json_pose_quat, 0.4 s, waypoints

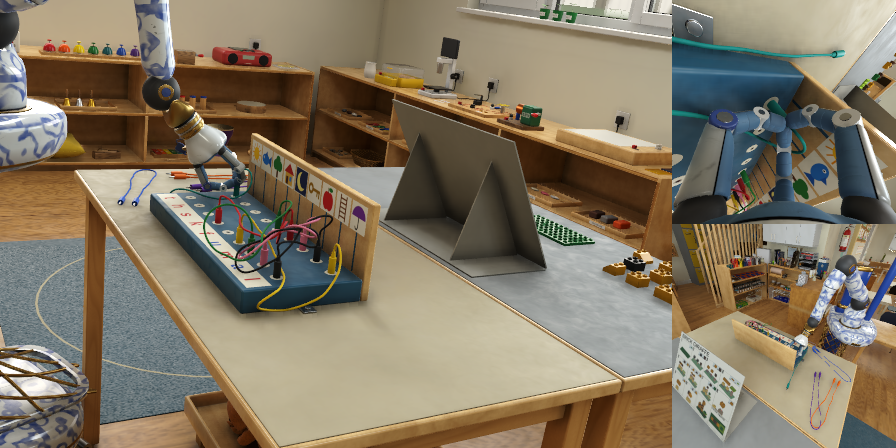R 419 -367 807, 58 -34 -74, 64 -36 67, 2, tips 0 -7 129, 9 5 132, -8 5 132. Base. Camera -654 -1544 1244, 73 61 -30, 66 -74 12
{"arm": {"position": [0.419, -0.367, 0.807], "rotation": [0.314, 0.806, 0.469, 0.177], "gripper": 0.002, "thumb": [0.000, -0.007, 0.129], "index": [0.009, 0.005, 0.132], "middle": [-0.008, 0.005, 0.132]}, "base": [0.000, 0.000, 0.000]}

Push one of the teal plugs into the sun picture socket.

{"arm": {"position": [0.416, -0.365, 0.815], "rotation": [0.313, 0.807, 0.468, 0.177], "gripper": 0.028, "thumb": [0.000, -0.022, 0.133], "index": [0.018, 0.011, 0.132], "middle": [-0.019, 0.011, 0.132]}}
